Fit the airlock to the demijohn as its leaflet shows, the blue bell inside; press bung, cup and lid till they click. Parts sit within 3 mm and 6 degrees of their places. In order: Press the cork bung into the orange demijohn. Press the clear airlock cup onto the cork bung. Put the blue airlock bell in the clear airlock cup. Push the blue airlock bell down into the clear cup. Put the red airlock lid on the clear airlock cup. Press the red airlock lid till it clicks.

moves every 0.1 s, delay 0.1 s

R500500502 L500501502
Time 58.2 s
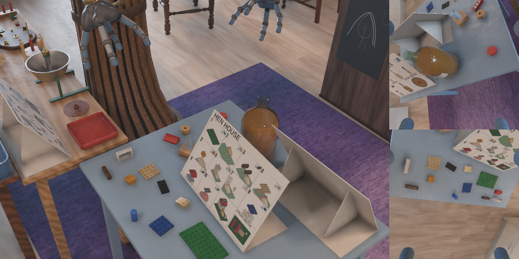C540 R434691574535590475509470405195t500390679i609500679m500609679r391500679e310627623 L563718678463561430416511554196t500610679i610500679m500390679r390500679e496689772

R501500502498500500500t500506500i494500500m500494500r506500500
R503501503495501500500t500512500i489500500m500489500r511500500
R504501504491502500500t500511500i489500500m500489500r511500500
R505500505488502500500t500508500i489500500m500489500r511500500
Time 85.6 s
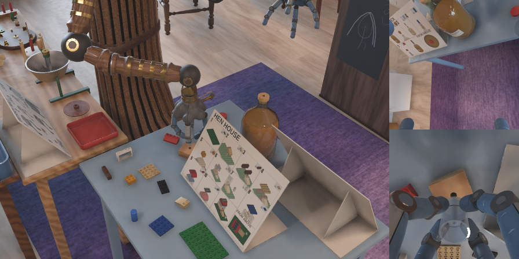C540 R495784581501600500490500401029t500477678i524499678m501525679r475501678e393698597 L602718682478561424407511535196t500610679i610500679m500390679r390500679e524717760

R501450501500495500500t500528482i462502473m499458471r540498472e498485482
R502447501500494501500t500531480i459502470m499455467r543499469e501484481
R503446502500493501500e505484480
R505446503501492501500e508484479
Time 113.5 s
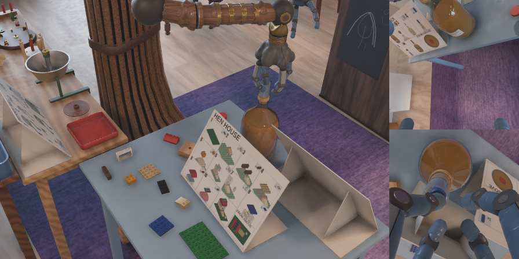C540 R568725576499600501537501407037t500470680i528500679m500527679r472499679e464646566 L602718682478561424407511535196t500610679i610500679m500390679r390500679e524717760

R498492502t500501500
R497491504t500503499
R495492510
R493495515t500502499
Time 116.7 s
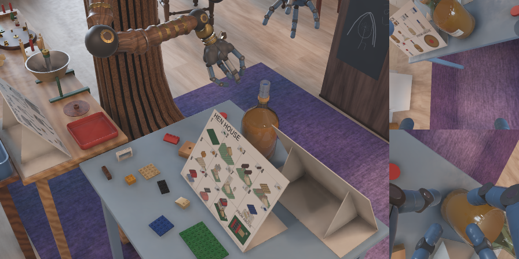C540 R537757631546588488533471410056t500462679i537500679m500538679r462500679e424681575 L602718682478561424407511535196t500610679i610500679m500390679r390500679e524717760

R487545512505499519500e529504506
R491547512505499519500e531506510
R493550512505499519500e533510515
R495552512504499518500e533512519
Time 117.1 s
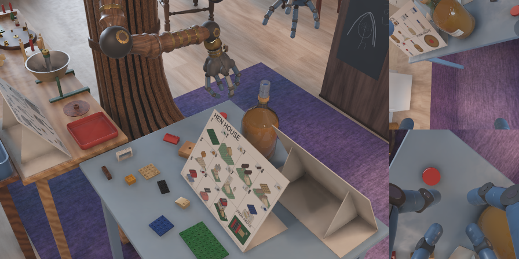C540 R532776636523597495540486410056t500462679i537500679m500538679r462500679e433684578 L602718682478561424407511535196t500610679i610500679m500390679r390500679e524717760

R498549511504499514500e531512520
R500543510503500511500e526511520
R500532507501500507500e519509516
R501520504501500503500
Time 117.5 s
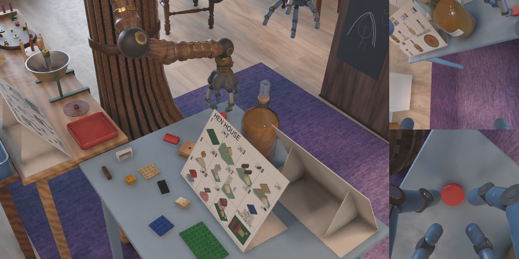C540 R531796641502600500542499409056t500462679i537500679m500538679r462500679e446689587 L602718682478561424407511535196t500610679i610500679m500390679r390500679e524717760

R500509502501500501500
hold
R499500499
hold
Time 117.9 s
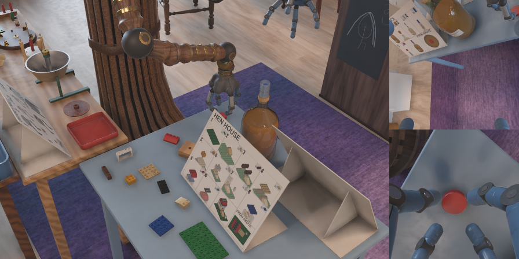C540 R531800641500600501542501409056t500462679i537500679m500538679r462500679e449691590 L602718682478561424407511535196t500610679i610500679m500390679r390500679e524717760

hold
hold
R499506499
R499512498
R499517499499500500500
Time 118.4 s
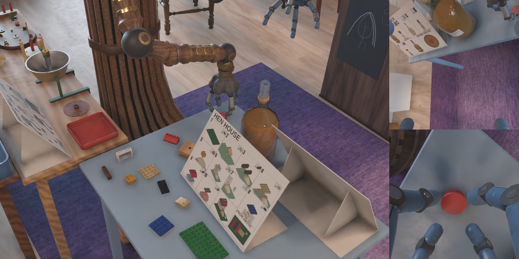C540 R531802641500600501542501409056t500462679i537500679m500538679r462500679e449692591 L602718682478561424407511535196t500610679i610500679m500390679r390500679e524717760

R499518500
R499517501
R499513500e503501503
R499507500
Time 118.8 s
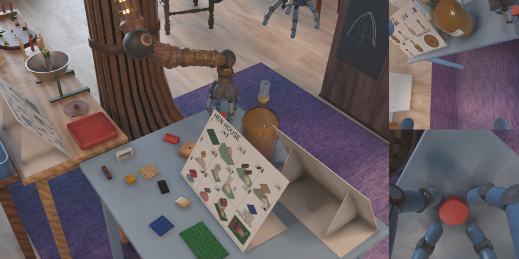C540 R531809641500600500542500409056t500462679i537500679m500538679r462500679e450694594 L602718682478561424407511535196t500610679i610500679m500390679r390500679e524717760

hold
hold
Rt500505500i495500500m500495500r505500500
hold
Rt500506500i495500500m500495500
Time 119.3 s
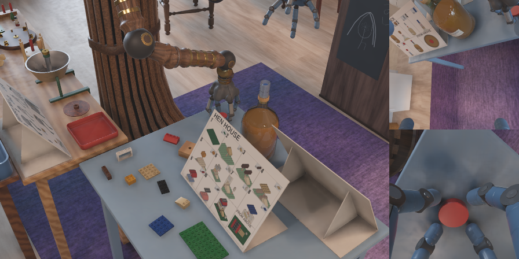C540 R531809641500600500542500409052t500464679i535500679m500536679r465500679e450694594 L602718682478561424407511535196t500610679i610500679m500390679r390500679e524717760

Rt500505500i495500500m500495500r505500500
Rt500505500i495500500m500495500r505500500
Rt500505500i495500500m500495500r505500500
Rt500505500i495500500m500495500r502500500
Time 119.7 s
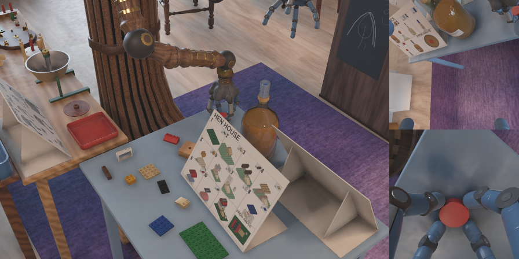C540 R531809641500600500542500409041t500470679i530500679m500531679r470500679e450694594 L602718682478561424407511535196t500610679i610500679m500390679r390500679e524717760

Rt500507496i490500495m500490495r510500495
Rt500514492i479500489m500479489r521500489
Rt500520488i472500483m500471483r529500483
R498499500r528500484
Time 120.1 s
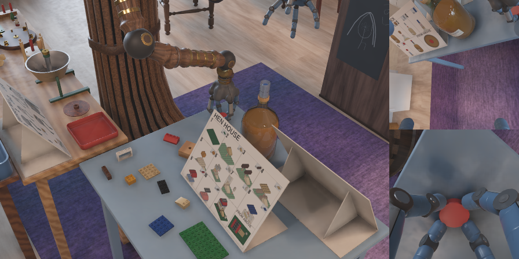C540 R531809641500600500542500409037t500472678i528500678m500529678r471500678e450694594 L602718682478561424407511535196t500610679i610500679m500390679r390500679e524717760

R498492500
R499481500t500518491
R500468499i474500485e499488485
R500458496e499483481
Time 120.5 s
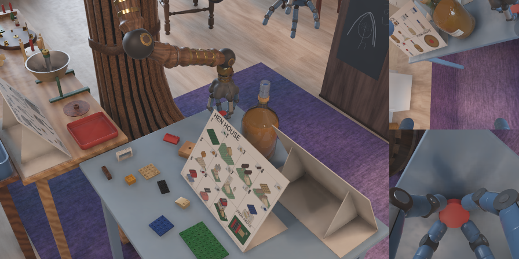C540 R531805641500600500543500409036t500473678i527500678m500528678r472500678e449693593 L602718682478561424407511535196t500610679i610500679m500390679r390500679e524717760

R501453493e498481479
R502450490e499480479
R503450486e500479479
R504451483e500477480
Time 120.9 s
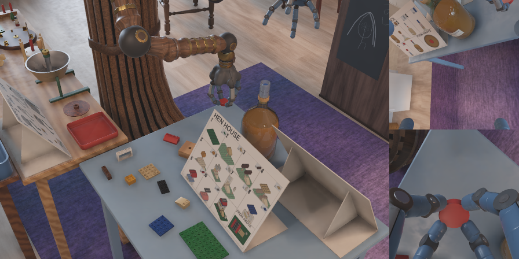C540 R532782637501600500542499409036t500473678i527500678m500528678r472500678e447684582 L602718682478561424407511535196t500610679i610500679m500390679r390500679e524717760

R504453479500501501500e500477480
R505454476e500476481
R506456473e500476482
R508457470500501500500e500475482
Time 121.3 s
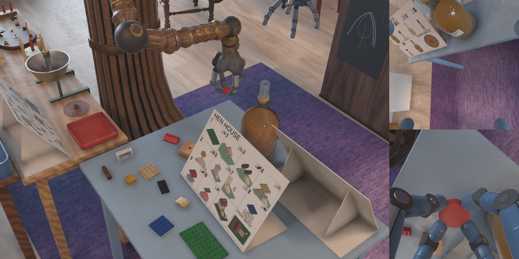C540 R534764629501600500542499409036t500473678i527500678m500528678r472500678e446676576 L602718682478561424407511535196t500610679i610500679m500390679r390500679e524717760

R508460468e500475483
R509461466e501474484
R510462466e502474485
R510462466e503475487
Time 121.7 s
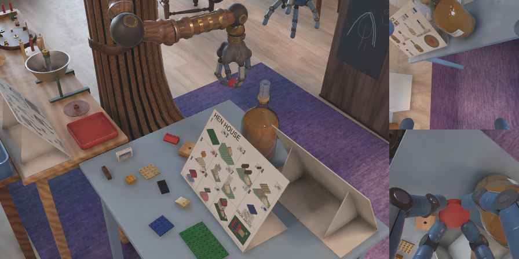C540 R539743613501600500541499409036t500473678i527500678m499528678r472500678e445663567 L602718682478561424407511535196t500610679i610500679m500390679r390500679e524717760

R511462467e504475488
R514462468500501500500e507475490
R516462469e511474491
R520463472e516473493
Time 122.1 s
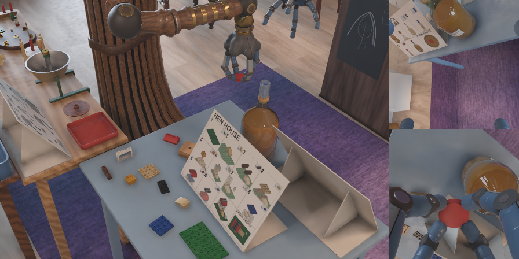C540 R545726598501600500540500408036t500473678i527500678m499528678r472500678e447653562 L602718682478561424407511535196t500610679i610500679m500390679r390500679e524717760

R526464475e522475497
R530468479e527475500
R531475482500501500500e529478503
R527484486
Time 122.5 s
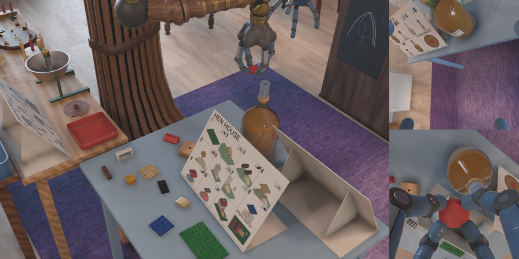C540 R556711587500600500540500408036t500473678i527500678m499528678r472500678e457643561 L602718682478561424407511535196t500610679i610500679m500390679r390500679e524717760

R519493491
R510498496t500518490i474499485m501473485r527501485
R503500499
hold
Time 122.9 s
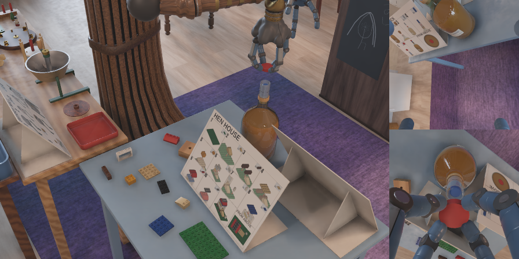C540 R564708584500600500539500408036t500473678i527500678m500528678r472500678e461641563 L602718682478561424407511535196t500610679i610500679m500390679r390500679e523717760

hold
hold
R499507501
R499515501
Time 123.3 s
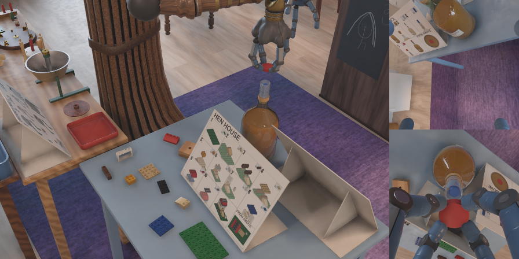C540 R564708584501600500539500408036t500473678i527500678m500528678r472501678e461642563 L602718682478561424407511535196t500610679i610500679m500390679r390500679e523717760

R499525501
R499531502e504511505
R499527502e504508504
R499517500
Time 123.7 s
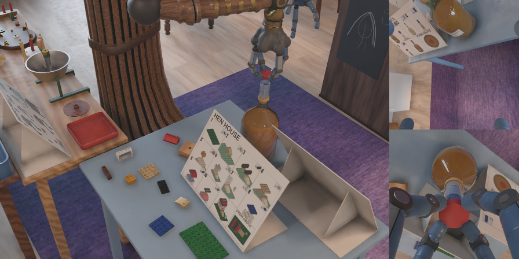C540 R564720584500600500540500408036t500473678i527500678m500528678r472501678e461647565 L602718682478561424407511535196t500610679i610500679m500390679r390500679e524717760

R498508500
R498503501
hold
R499500501
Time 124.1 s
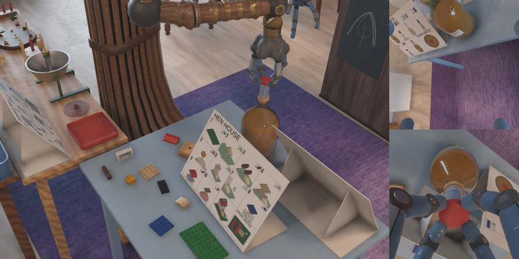C540 R564723584500600500539500408036t500473678i527500678m500528678r472501678e461648565 L602718682478561424407511535196t500610679i610500679m500390679r390500679e524717760

hold
R499501501
R499502501
R499503501
R499503500
R499504500
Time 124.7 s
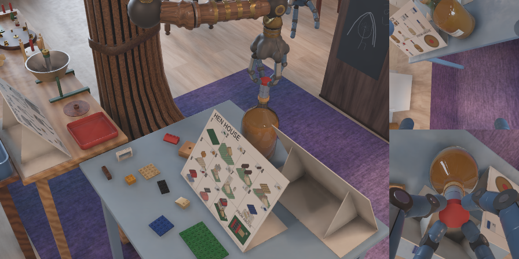C540 R564723584500600500539500408036t500473678i527500678m500528678r472501678e461648565 L602718682478561424407511535196t500610679i610500679m500390679r390500679e524717760

R499504500
R499504501
R499503501
R499502500
